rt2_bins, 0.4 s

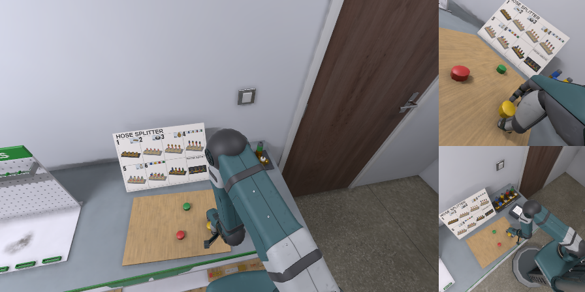R 403 202 27, 4 16 -99, 95 31 9, 27, tips 15 18 125, 15 76 125, 6 44 74. Base. Camera 20 172 928, 69 -1 -72, -2 -100 0

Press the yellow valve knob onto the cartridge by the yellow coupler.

0 128 128 128 128 128 128 215 128 136 128 128 121 128 128 128 128 128 128 128
